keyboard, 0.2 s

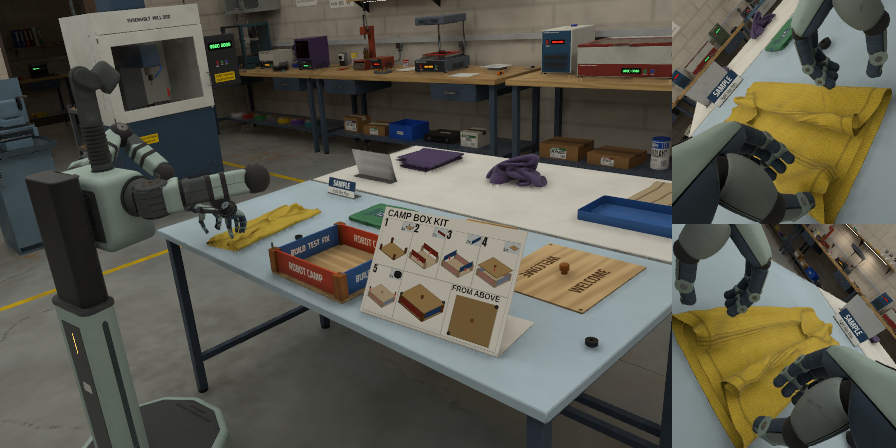R -446 748 2065, -7 99 10, 32 -8 94, 32, tips 13 17 104, 18 62 105, 3 62 105, -11 62 102. L -544 751 2141, 11 99 -6, -85 6 -53, 32, tips 13 -17 104, 17 -62 105, 3 -62 105, -10 -62 102. Base. Camera 1613, -3 34 94, 99 10 0

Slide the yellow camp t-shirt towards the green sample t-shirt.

R> f2 thumb 0 -2 0 index 0 1 0 middle 0 2 0 ring 1 2 -1 L> a1 f1 thumb 0 2 0 middle -1 -2 1 ring 0 -1 0
